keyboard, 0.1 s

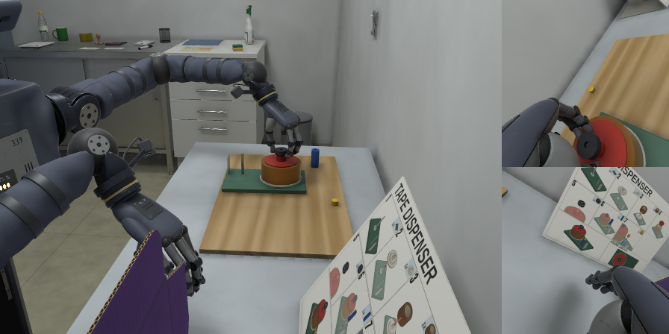R -139 438 591, 0 100 0, 90 0 -43, 96, tips 15 -12 123, 21 106 124, 4 106 125, -13 107 122, -28 104 102. L 81 443 1134, 0 100 0, -80 -1 59, 38, tips 15 -19 124, 24 -72 126, 6 -72 125, -10 -43 56, -22 -41 51. Base. Camera 556, 0 40 92, 100 1 0

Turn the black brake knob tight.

L> a1 q9 z2 ring 0 0 4 little 1 1 3
